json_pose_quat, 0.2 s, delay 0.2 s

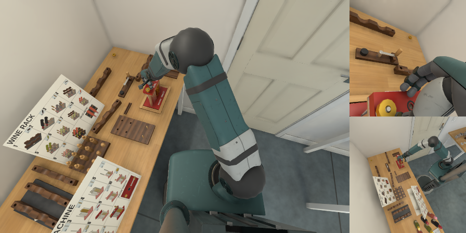R 560 367 199, 0 0 -100, 82 57 0, 35, tips 12 22 124, 24 72 125, 7 72 125. Base. Head 4 64. Camera 2 177 929, 44 3 -90, 6 -100 0
{"arm": {"position": [0.560, 0.367, 0.199], "rotation": [0.001, -0.464, -0.886, 0.000], "gripper": 0.035, "thumb": [0.012, 0.022, 0.124], "index": [0.024, 0.072, 0.125], "middle": [0.007, 0.072, 0.125]}, "base": [0.000, 0.000, 0.000], "head": [0.065, 1.110]}

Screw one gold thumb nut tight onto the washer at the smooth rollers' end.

{"arm": {"position": [0.532, 0.367, 0.200], "rotation": [0.000, -0.450, -0.893, 0.000], "gripper": 0.036, "thumb": [0.016, 0.020, 0.124], "index": [0.024, 0.073, 0.125], "middle": [0.006, 0.073, 0.125]}, "head": [0.064, 1.110]}
